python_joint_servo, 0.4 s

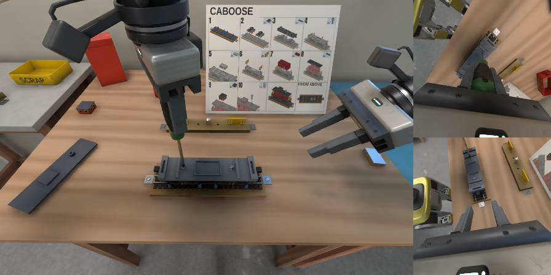R joints 20 57 -1 124 -73 92 -41, 339 -202 132, 3 71 -71, 100 -5 0, 43. L joints 104 25 -76 114 -71 102 -152, 328 49 201, 1 -1 -100, 90 45 0, 32. Torso joints 455. Base. Head 0 48. Camera 118 0 387, 67 0 -74, 0 -100 0
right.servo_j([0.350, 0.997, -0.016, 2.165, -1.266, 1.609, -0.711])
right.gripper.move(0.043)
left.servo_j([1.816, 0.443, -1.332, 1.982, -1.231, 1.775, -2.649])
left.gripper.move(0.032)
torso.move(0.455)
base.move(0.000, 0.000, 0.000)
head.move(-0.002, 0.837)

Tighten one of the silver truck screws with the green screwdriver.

left.servo_j([1.837, 0.438, -1.335, 1.971, -1.213, 1.785, -2.554])
left.gripper.move(0.022)
